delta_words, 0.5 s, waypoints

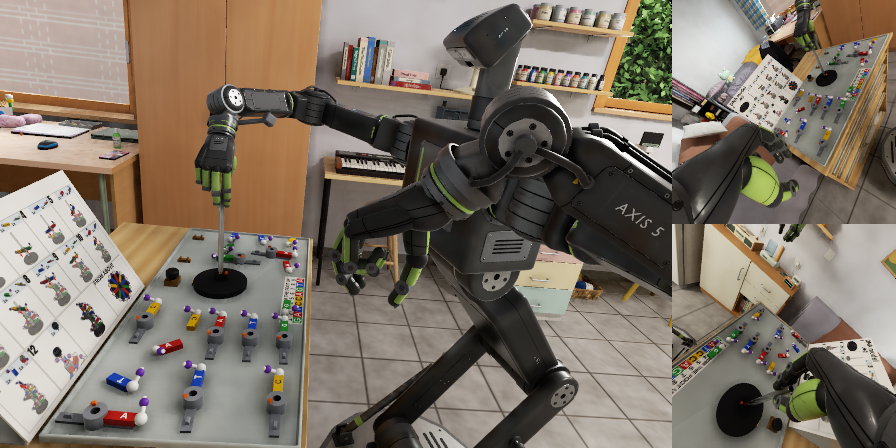R -213 324 885, 0 100 1, 8 1 -100, 6, tips 15 38 124, 24 55 126, 6 62 125, -10 41 66, -22 39 60. L 72 236 412, -1 100 0, 89 1 -46, 31, tips 15 -24 125, 24 -70 126, 6 -70 125, -10 -40 66, -21 -39 59. Base. Camera 547, 4 37 93, 99 -11 0

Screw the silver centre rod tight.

R right 1 near 4 cw 48 close 6t502518493i498490496m499491497r500500497l501500497 L near 1 open 1t500500500i501500500m500499500r500500500l499500499 B500500500
